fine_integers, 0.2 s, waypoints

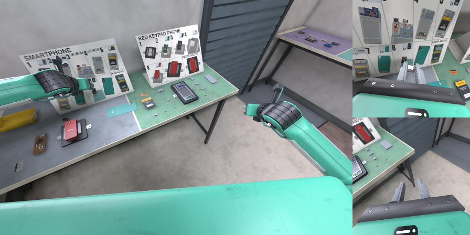R 510 -386 939, 75 -14 -65, -18 -98 1, 34. L 672 395 986, 77 4 -64, 5 -100 -1, 20. Base. Camera 128 -5 1387, 61 -5 -79, -7 -100 0
51048,-38636,93892,27655,-2481,12777,3443,67226,39492,98603,-28190,-676,-13179,2031,0,0,0

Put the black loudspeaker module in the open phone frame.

51052,-38656,93869,27656,-2475,12787,3443,67440,33549,97895,-28017,-1277,-13068,1781,-3,-4,0
